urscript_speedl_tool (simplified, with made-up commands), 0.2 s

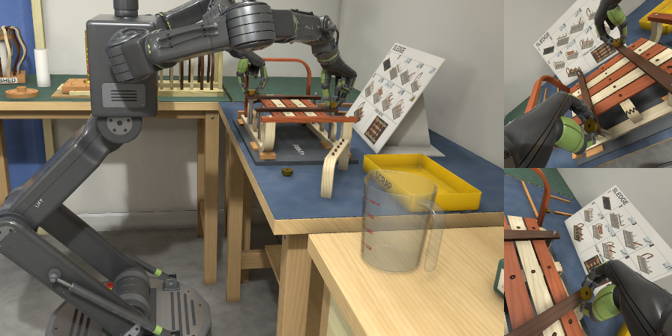R 232 291 1423, 0 100 0, 72 0 69, 20, tips 15 30 124, 23 66 125, 6 64 125, -10 41 57, -22 41 51. L 8 289 1558, 0 100 0, -97 0 -25, 20, tips 15 -30 124, 24 -65 125, 6 -66 125, -10 -42 57, -22 -42 51. Base. Camera 1264, 1 33 95, 100 -4 0

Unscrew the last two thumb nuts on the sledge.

right: speedl(in_tool([-0.001, 0.005, 0.000, -0.01, 0.00, -1.56]), a=5)
right: rq_move(242)
right: set_thumb([0.000, 0.000, 0.000])
right: set_index([0.000, 0.000, 0.000])
right: set_middle([0.000, 0.000, 0.000])
right: set_ring([0.000, 0.000, 0.000])
right: set_little([-0.003, 0.008, -0.008])
left: speedl(in_tool([0.002, 0.003, 0.005, -0.02, 0.01, -1.51]), a=5)
left: rq_move(242)
left: set_thumb([0.000, 0.000, 0.000])
left: set_index([0.000, 0.000, 0.000])
left: set_middle([0.000, 0.000, 0.000])
left: set_ring([-0.005, -0.004, -0.004])
left: set_little([0.000, 0.000, 0.000])
set_base([0.000, 0.000, 0.00])
